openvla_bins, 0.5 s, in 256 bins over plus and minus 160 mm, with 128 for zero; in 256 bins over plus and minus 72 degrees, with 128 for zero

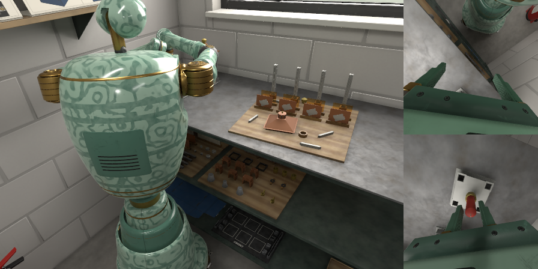R -170 -299 1445, 6 84 54, -99 -3 15, 36. L -173 -178 1233, 7 84 54, -100 5 5, 110. Base. Camera 1497, -6 -84 -54

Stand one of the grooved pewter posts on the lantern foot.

126 103 112 128 128 128 83 128 128 128 128 128 128 255 128 128 128
